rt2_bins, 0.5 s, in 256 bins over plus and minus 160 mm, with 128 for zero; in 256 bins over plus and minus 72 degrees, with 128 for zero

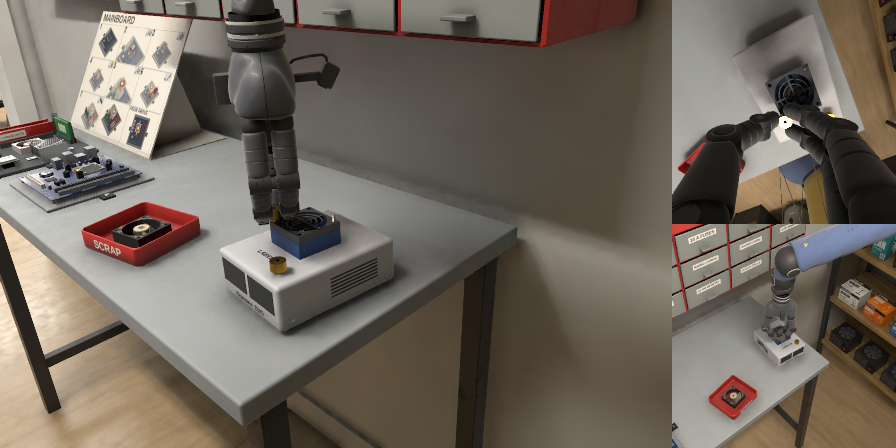R 638 -528 875, 1 1 -100, -84 -55 -2, 5, tips 0 -17 179, 15 9 178, -15 13 178. Base. Camera 96 -845 1140, 83 36 -43, 38 -92 -5

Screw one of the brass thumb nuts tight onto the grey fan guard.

0 128 126 128 128 129 33 255 128 124 128 128 128 128 128 127 129 128 128 128
